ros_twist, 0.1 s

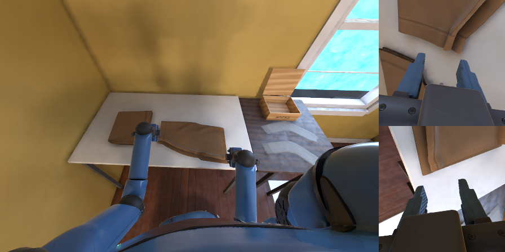R 391 -313 126, 45 -12 -88, 85 -23 47, 50. L 624 80 129, 45 -13 -88, -85 23 -47, 50. Base. Head -12 52. Camera 104 -16 847, 60 -13 -79, -21 -98 0

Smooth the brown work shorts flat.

right_twist: {linear: {x: 0.088, y: -0.019, z: -0.021}, angular: {x: -0.02, y: -0.08, z: 0.00}}
right_gripper: {position: 0.036}
left_twist: {linear: {x: 0.069, y: -0.015, z: -0.032}, angular: {x: -0.02, y: -0.08, z: 0.00}}
left_gripper: {position: 0.035}
cmd_vel: {linear: {x: 0.000, y: 0.000}, angular: {z: 0.00}}
head: {pan: 0.00, tilt: 0.00}
